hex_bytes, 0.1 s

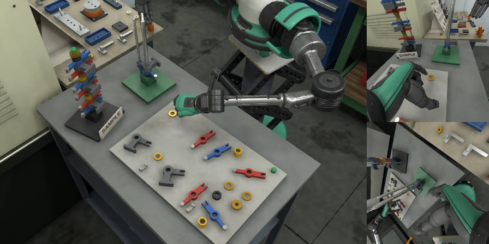R -140 831 1261, 51 17 -84, -42 90 -8, 96, tips 15 -12 123, 21 106 124, 4 106 125, -13 107 122, -28 104 102. L 11 974 869, 9 88 47, 98 0 -20, 54, tips 15 1 125, 15 -94 126, 7 -43 74, -10 -40 66, -22 -39 60. Base. Camera 1079, -1 77 63, 100 1 0

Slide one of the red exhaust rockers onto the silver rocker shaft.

80080080080080080000080080080080080080080080080080080080080080080074D8C87DA7437F69476F4800800800800800800800800800800800800800800800800800800
